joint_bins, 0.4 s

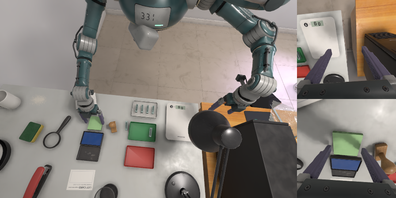R joints 29 23 -26 58 30 -64 8, 426 -264 33, 27 0 -96, -2 100 0, 80. L joints 59 62 -62 84 76 -89 18, 357 355 201, 0 0 -100, 0 100 0, 80. Torso joints 777. Camera 598 11 762, -43 1 -90, -9 99 5

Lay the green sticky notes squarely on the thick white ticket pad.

132 122 127 107 128 142 121 223 128 128 128 128 128 128 128 255 128
